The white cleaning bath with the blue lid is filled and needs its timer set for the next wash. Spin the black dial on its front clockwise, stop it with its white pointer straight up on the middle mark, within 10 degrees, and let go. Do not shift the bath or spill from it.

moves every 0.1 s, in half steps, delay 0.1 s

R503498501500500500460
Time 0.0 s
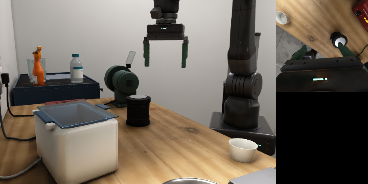C511 R516517434500600500406500535110e593435480

R496500489499502504460
R489502472499504511460
R478506448499506522460
R472512429499510530461
R471520419499512534500
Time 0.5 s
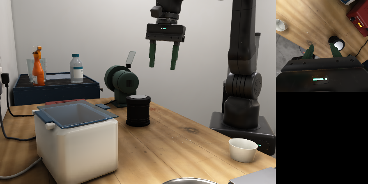C511 R513518426489599500408490538047e593435478

R470528417497512535500
R471534419497510535500
R472540423498510537500
R473546427498512537500
R475550432497512535500
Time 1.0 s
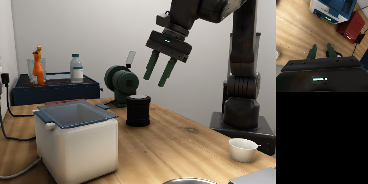C511 R505527405459591502420463548037e589439466

R473556437497512535500
R472560442498512537500
R471560451497510535500
R472558461498510532500
R473550471499508528500
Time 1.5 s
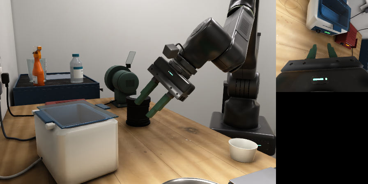C511 R497542389433574506441442556037e583448447

R476542479497506522500
R481532487498504518500
R485522494500504513500
R491514497501502508500
R496506499499502504500
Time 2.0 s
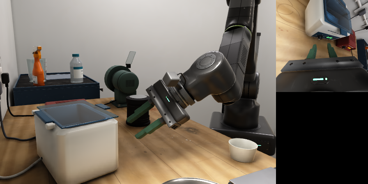C511 R491552384422562510455433559037e577457436

R499502503
R501500502
hold
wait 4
R503496503
hold
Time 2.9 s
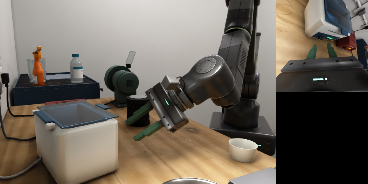C511 R491553384421561510456433560037e576458435

hold
hold
R491508499
R480518496
R469528496498498501500
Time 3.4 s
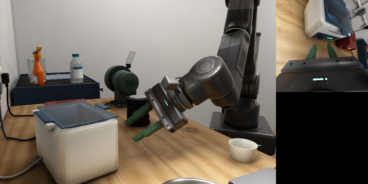C511 R490554384421561510456433560037e575458435

R464532499
R465530501500498500500
R472522503
R482514502
R491510503
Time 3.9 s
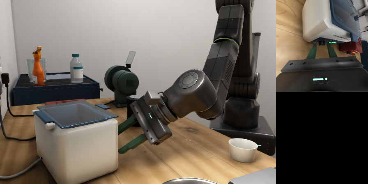C511 R481561384421561509455433559037e568464432

R494504502
hold
hold
hold
R503498501500500500463
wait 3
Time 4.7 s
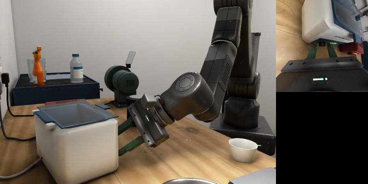C511 R480562384421561509455433559037e567465431

hold
R503498501
R503498501495500497500
R503498501489500493500
R503498501483500487500
R503500501475500483500
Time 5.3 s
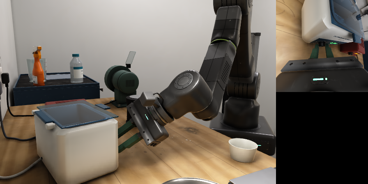C511 R480562384423563507454436561022e567464432

R503500501472500480500
R503500501471500478500
R503500501471500478500
R503500501471500478500
R503500501471500478500
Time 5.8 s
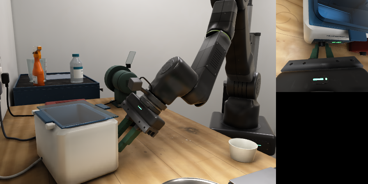C511 R480562383436576489444463574022e567459439

R503500501471500478500
R503500501474500479500
R503500501475502481500
R503500501477502480500
R503500501477502480500
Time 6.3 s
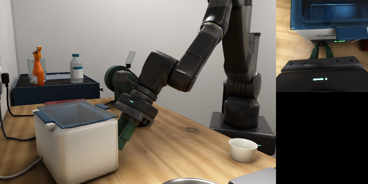C511 R480562383452582468439495579022e566456444

R501500504477502480500
R501500504477502480500
R503500503477502480500
R503500501474502479500
R503502501473502477500
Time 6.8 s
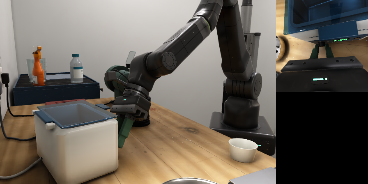C511 R480562383466579449441524577022e562456449

R503502501473502477500
R503502501473502477500
R503502501473500477500
R503502501473500475500
R503502501473500475500
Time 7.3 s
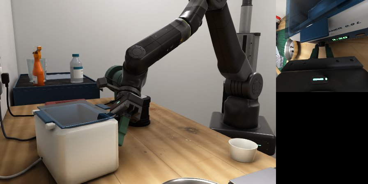C511 R480562383481568429449555566022e553458455

R503500501477500480500
R501500502482502485500
R501500502490502491500
hold
hold
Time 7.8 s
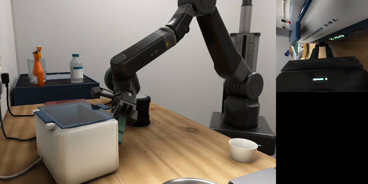C511 R481562383491554416459574553022e546462459

R501502502502500499518
hold
hold
hold
hold
hold
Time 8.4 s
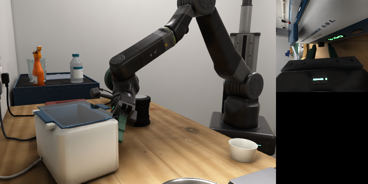C511 R480562383491555417460575553040e546462459

R507496502
R513490513
R519484525
R527470537
R534454544
